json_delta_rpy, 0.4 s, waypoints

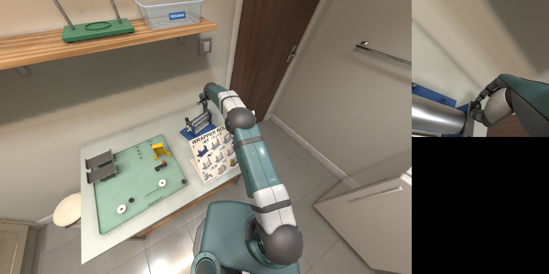R 750 356 160, 8 -10 -99, 80 60 1, 8, tips 15 31 124, 18 64 126, 6 44 66. Base. Camera 13 189 803, 59 13 -80, 21 -98 0

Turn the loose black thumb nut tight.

{"arm": {"position": {"x": 0.4, "y": -1.7, "z": 0.7}, "rotation": {"roll": 10.0, "pitch": 7.8, "yaw": -17.0}, "grip": 0.00, "thumb": {"thumb_x": 4.3, "thumb_y": 21.8, "thumb_z": -8.2}, "index": {"index_x": 1.7, "index_y": -24.9, "index_z": -10.1}, "middle": {"middle_x": 0.0, "middle_y": 1.0, "middle_z": -2.9}}}
